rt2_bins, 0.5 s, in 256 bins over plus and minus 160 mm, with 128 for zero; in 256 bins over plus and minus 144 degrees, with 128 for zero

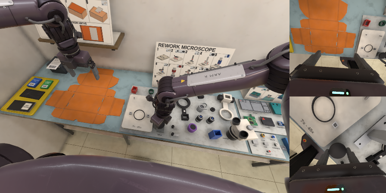R 384 -25 62, 0 0 -100, 83 -55 0, 56. L 474 352 265, 0 0 -100, -1 -100 0, 110. Base. Camera 127 13 665, 56 9 -82, 16 -99 0

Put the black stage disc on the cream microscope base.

0 154 195 140 128 128 111 139 128 128 128 128 128 128 0 128 128 128
